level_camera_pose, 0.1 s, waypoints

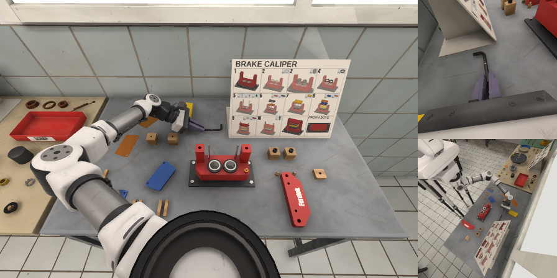R -34 591 521, 82 58 -1, -1 0 -100, 8. Base. Head -3 52. Camera 606, 0 79 62, 100 0 0
R492648380582558499499500400008 B500500500 E500500

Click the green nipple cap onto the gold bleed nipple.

R493642383581558500499500400000 B501500500 E502500
